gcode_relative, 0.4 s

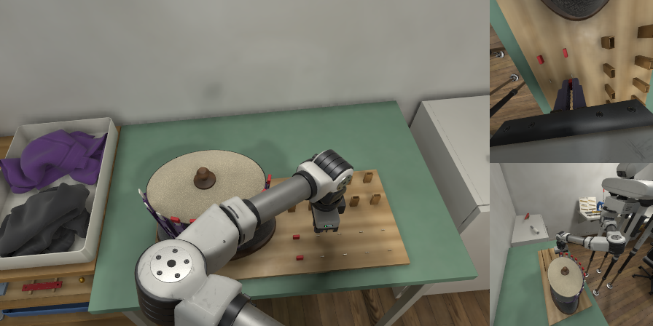R 658 30 74, 1 0 -100, 100 -2 1, 6. Base. Camera 258 189 868, 61 0 -79, -7 -100 -6

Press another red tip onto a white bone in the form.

G91 G1 X-2.0 Y29.8 Z85.8 A-0.5 B-0.5 C-5.5 S0.3
